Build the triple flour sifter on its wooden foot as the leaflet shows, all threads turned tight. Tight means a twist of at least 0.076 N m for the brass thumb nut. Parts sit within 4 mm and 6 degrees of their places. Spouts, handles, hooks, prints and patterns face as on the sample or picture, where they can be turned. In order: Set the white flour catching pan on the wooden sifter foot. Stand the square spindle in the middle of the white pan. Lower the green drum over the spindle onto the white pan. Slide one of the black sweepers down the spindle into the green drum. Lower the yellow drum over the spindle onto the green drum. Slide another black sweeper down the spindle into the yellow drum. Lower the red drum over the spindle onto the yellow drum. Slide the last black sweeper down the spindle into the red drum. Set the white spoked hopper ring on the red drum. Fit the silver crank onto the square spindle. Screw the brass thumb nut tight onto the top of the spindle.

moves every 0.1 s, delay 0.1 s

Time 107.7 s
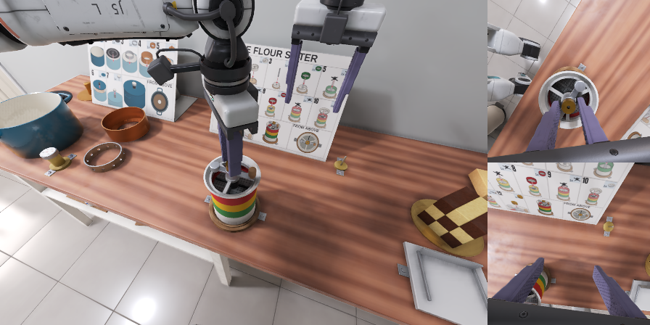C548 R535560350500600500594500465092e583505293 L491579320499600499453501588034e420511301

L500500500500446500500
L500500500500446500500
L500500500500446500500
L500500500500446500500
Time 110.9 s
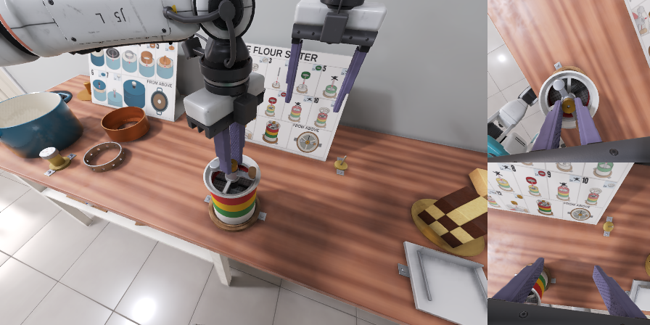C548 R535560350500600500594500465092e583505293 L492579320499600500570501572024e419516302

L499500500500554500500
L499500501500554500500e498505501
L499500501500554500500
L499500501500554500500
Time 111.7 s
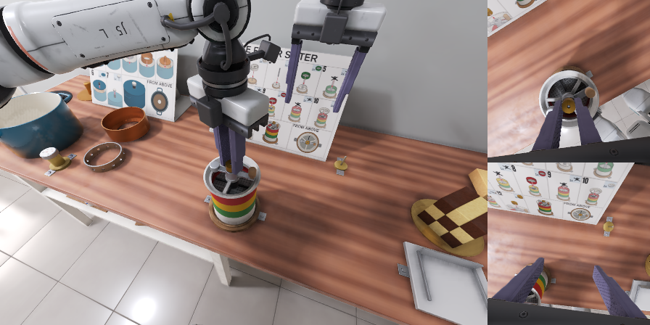C548 R535560350500600500594500465092e583505293 L492579320500600501568501427024e419523304

L500500500500531500500
hold
hold
hold
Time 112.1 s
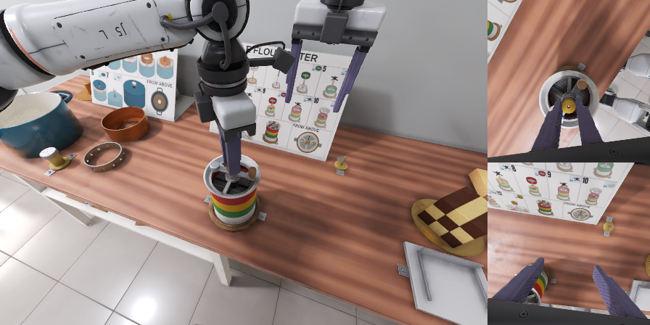C548 R535560350500600500594500465092e583505293 L492579320501600501536501407034e419523304

L500500500
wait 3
L500500500500478500500
L500500500500455500500
L500500500500447500500
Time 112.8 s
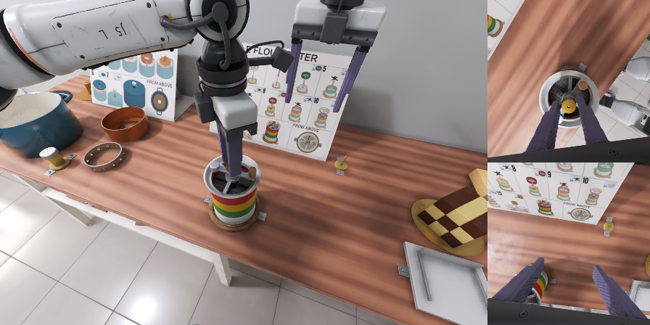C548 R535560350500600500594500465092e583505293 L492579321501600501548501412034e419523304

L500500500500446500500
L500500500500446500500
L500500500500446500500e500491498
L500500500500446499500
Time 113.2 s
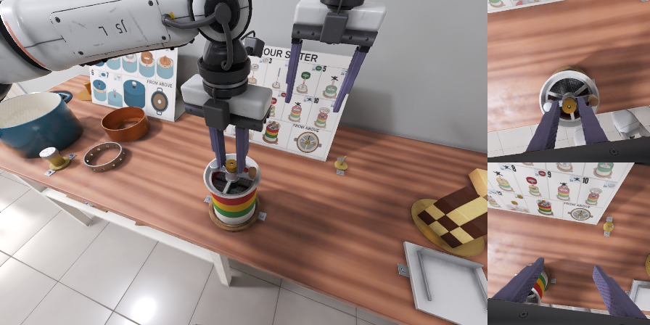C548 R535560350500600500594500465092e583505293 L492579321499600501596501474034e419521304

L500500500500446499500
L499500500500446500500
L500500500500446500500
L500500500500446500500e500489497
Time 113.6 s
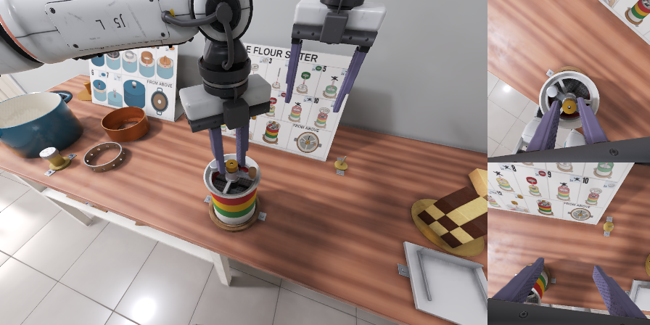C548 R535560350500600500594500465092e583505293 L491579321499600501586500552034e419518303

L500500500500446500500
L500499500500446500500
L500500499500446499500
L500500500500446499500
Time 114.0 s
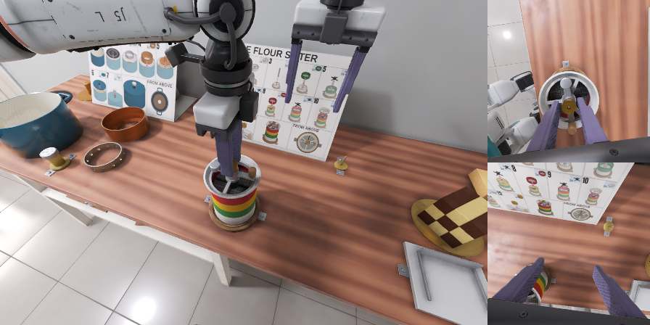C548 R535560350500600500594500465092e583505293 L491579321498600500521500598034e420514302

L500500500500446500500
L500499500500446500500e501488496
L500500500500447500500
L500500500500447500500
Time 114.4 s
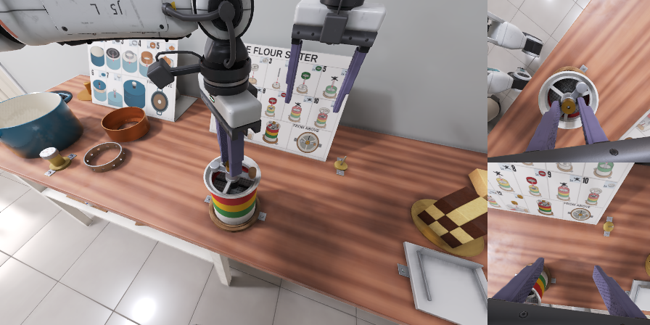C548 R535560350500600500594500465092e583505293 L491579320499600499444500583034e419510301

L501500500500446500500
L501500500500446500500
L500500500500446500500e501487494
L500500500500446500500
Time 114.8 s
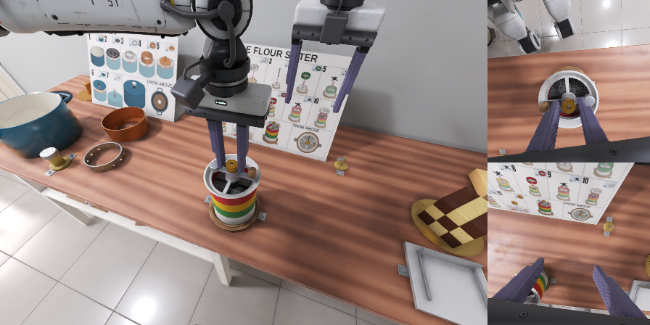C548 R535560350500600500594500465092e583505293 L492579320500600499401500517034e420506299

L500500500500446500500
L500500500500446500500
L500500500500446500485
L500500500500446500500e504484492
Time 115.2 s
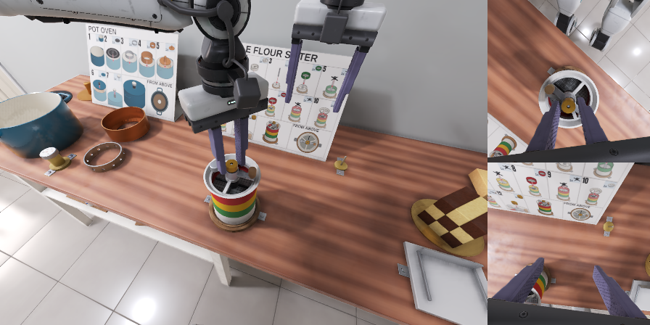C548 R535560350500600500594500465092e583505293 L492579320501600499420500440034e421501296

L500500500500450500500
L500499500500469500500
L500500500500494500500
L500500500500521500500
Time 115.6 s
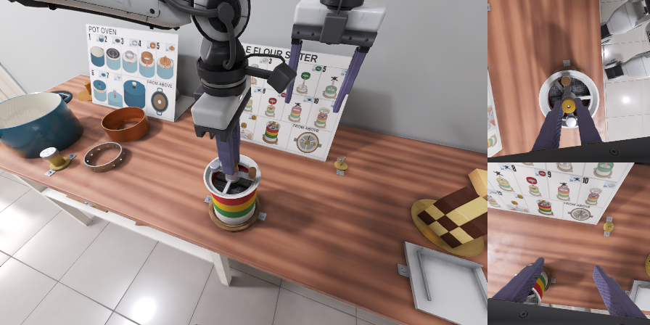C548 R535560350500600500594500465092e583505293 L491579321501600500474501403024e422495294

L500500500500542500494
L500500500500552500500
L500500499500554500500
L500500499500554500500
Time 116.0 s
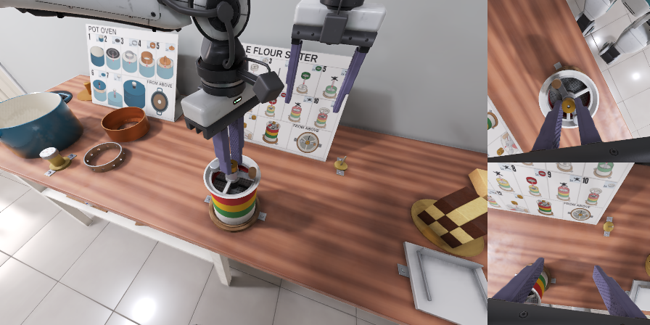C548 R535560350500600500594500465092e583505293 L492579320501600500430501429024e421499296

L500500499500554500500
L500500499500554500500
L499500499500554500500e499509504
L499500499500554500500
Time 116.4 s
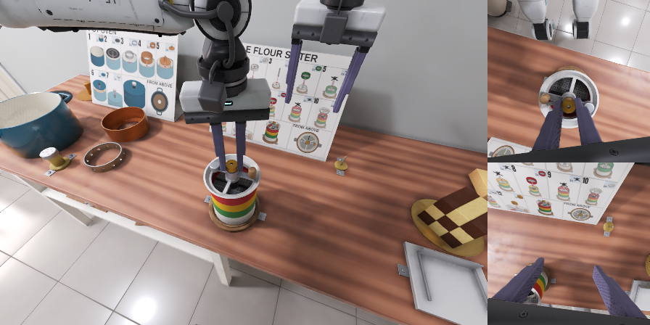C548 R535560350500600500594500465092e583505293 L492579320500600499400500501024e420506299

L499500499500554500500
L499500499500555500500
L499500499500555500500
L499500499500554500500
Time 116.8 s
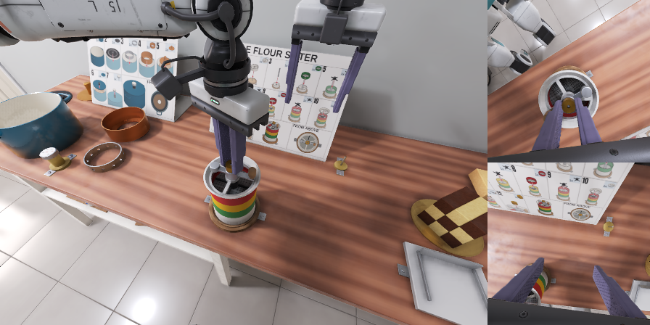C548 R535560350500600500594500465092e583505293 L492579320500600499433500574024e419510300

L498500500500554500500e500506502
L498500500500554500500
L498500500500554500500
L498500500500554500500
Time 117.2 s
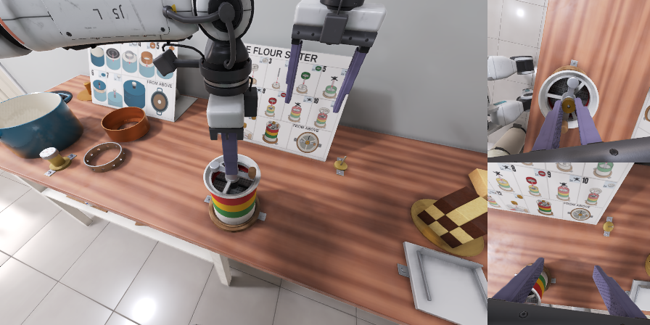C548 R535560350500600500594500465092e583505293 L492579321499600500507500600024e419514302

L498500500500554500500
L498500500501554500500
L499500501501554500500
L499500501500554501500e500504501
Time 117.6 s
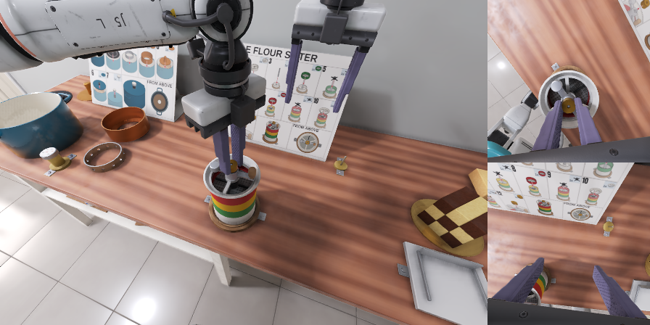C548 R535560350500600500594500465092e583505293 L492579320500600500577500563024e419518303

L499500501500554500500
L499500501501554500500
L499500501501551500500
L499500501500532500500
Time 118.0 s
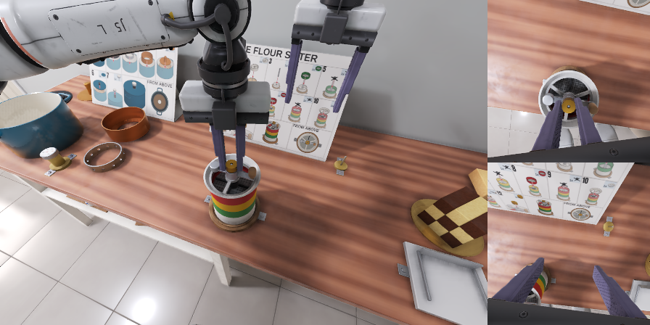C548 R535560350500600500594500465092e583505293 L492579320500600501599500487024e419521304

hold
hold
hold
L500500501501521500500
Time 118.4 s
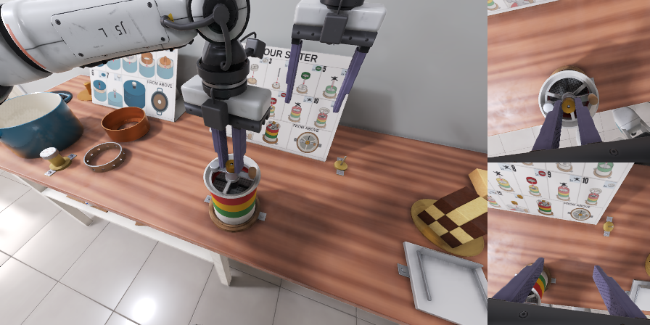C548 R535560350500600500594500465092e583505293 L492579320500600501592500460024e418522304

L500500501501540500500
L500500501500530500500
hold
hold
